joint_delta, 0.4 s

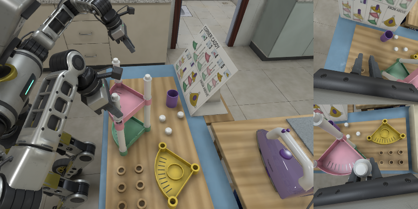R joints 112 43 -75 115 -86 96 59, 421 -125 265, 44 12 -89, 25 -97 0, 24. L joints 129 59 -100 113 -88 88 58, 459 252 257, 50 4 -87, 8 -100 0, 18. Torso joints 303. Camera 495 -547 726, 8 69 -72, 100 -7 4

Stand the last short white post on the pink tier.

R482508492520482486509477
